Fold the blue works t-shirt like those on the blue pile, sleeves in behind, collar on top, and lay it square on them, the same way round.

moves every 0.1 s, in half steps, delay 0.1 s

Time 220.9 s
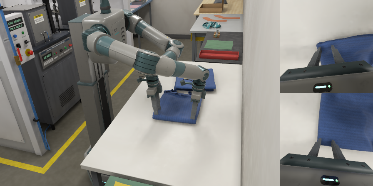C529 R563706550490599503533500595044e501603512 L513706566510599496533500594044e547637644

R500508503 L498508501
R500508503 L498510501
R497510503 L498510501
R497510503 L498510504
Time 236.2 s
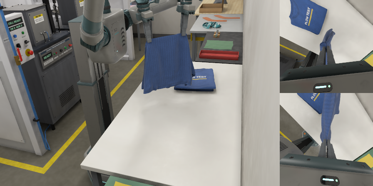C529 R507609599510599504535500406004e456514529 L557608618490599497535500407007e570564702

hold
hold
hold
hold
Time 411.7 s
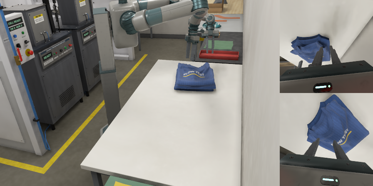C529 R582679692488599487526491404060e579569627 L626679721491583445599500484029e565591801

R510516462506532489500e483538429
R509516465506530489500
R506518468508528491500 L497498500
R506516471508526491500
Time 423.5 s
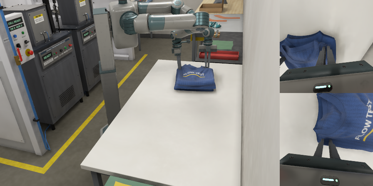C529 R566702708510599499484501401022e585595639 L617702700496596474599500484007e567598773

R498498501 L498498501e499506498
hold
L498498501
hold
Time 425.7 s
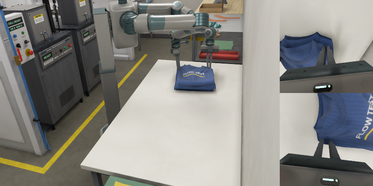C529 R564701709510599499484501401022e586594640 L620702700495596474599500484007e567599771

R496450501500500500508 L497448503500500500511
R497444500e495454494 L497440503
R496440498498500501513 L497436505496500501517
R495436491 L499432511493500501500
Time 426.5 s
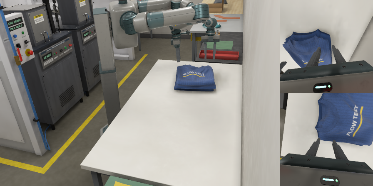C529 R563682705509600499484500401063e582578632 L622682703495595469599500484061e567587781

R491458465500500503506 L509450540491500502509
R492466467 L509460540493500501500e498490534
R493472471 L508466536
R494482481498500501500 L503478524497500500500
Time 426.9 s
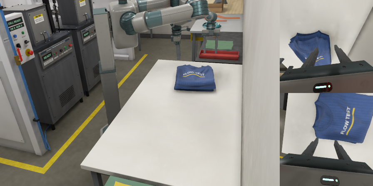C529 R562674699507600499484500401069e579573625 L624674710494593464599500485071e566583789

R496490490
hold
R498498501
hold
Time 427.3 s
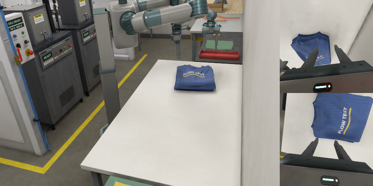C529 R562673697507600499484500401069e578572623 L624672712495593464599500485071e566583790

R496498498500500500505 L497498503500500500505
R496494480 L494494511
R494490457501502502510 L489488518500500500506
R493488434500504503500 L487484525
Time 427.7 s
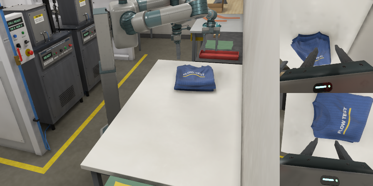C529 R562673695507600499484500401081e577572619 L624672713494593464599500485082e566582791

R490486421500506503508e454498408 L485482529500500500508
R490484410500508503500e440496395 L482480534
R490480400500508503509 L480478538500500500509
R489478390500508503500 L477478544
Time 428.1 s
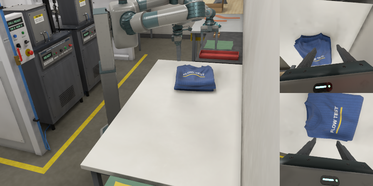C529 R561670681505600499480500402098e567572600 L622669718495593464599500485098e564579798

R490478382500510503510 L477476547498500501510
R490478376500510503500e378526370 L477474549
R488478377500510503508 L477474547498502501508
R485478383498508504500e371552392 L479476545
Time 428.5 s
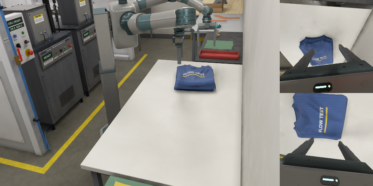C529 R560667660503600500475501403116e545576576 L618665726494593463599500485117e561575807

R486480390498508504506 L479478543500500500507
R490482400498508504500 L480480538
R492482409498508501505 L482482537500500500505
R492484422498506501500 L485484532e489486521
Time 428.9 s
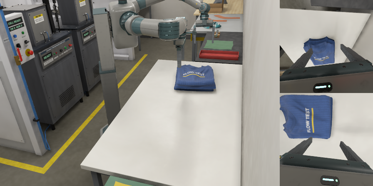C529 R558663641501600501470501405128e524587561 L615661733495593463599500485128e558572814

R493486434498506501500 L487484527
R494490457 L489488518
R497494479 L494494511
hold
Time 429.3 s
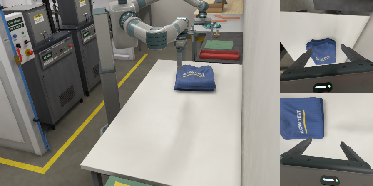C529 R557662630500600501467501406128e513592557 L613659737495593463599500484128e556570816

hold
hold
hold
hold
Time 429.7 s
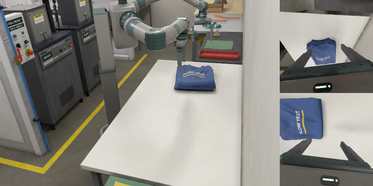C529 R558662629500600500467500406128e513592557 L613659737494593463599500484128e556570816

hold
hold
hold
hold
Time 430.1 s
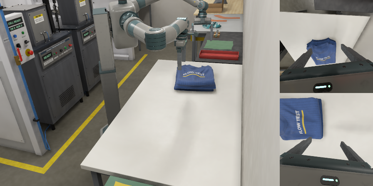C529 R558662629500600500467500406128e513592557 L613659737494593463599500484128e556570816

hold
hold
hold
hold
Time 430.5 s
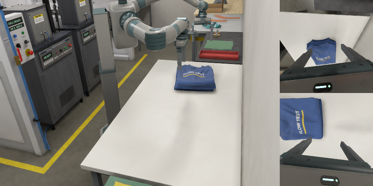C529 R558662629500600500467500406128e513592557 L613659737494593463599500484128e556570816

done
